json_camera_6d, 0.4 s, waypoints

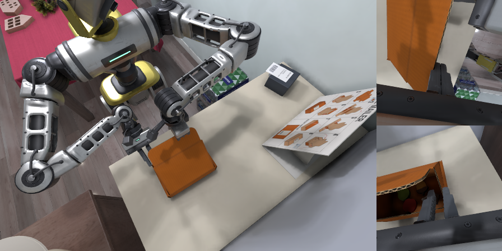R -138 136 673, 43 85 31, -86 49 -15, 15. L -38 27 648, 6 42 91, -53 -76 38, 0. Base. Camera 800, -5 -42 -91
{"right": {"position": [-0.138, 0.136, 0.673], "rotation": [0.277, 0.197, -0.940, -0.857, 0.493, -0.149], "gripper": 0.015}, "left": {"position": [-0.038, 0.027, 0.648], "rotation": [-0.845, 0.504, -0.180, -0.532, -0.757, 0.380], "gripper": 0.000}, "base": [0.000, 0.000, 0.000]}

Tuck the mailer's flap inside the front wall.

{"right": {"position": [-0.165, 0.167, 0.649], "rotation": [0.476, 0.150, -0.867, -0.730, 0.617, -0.294], "gripper": 0.012}, "left": {"position": [-0.038, 0.028, 0.649], "rotation": [-0.845, 0.504, -0.180, -0.533, -0.757, 0.378], "gripper": 0.005}, "base": [0.000, 0.000, 0.000]}
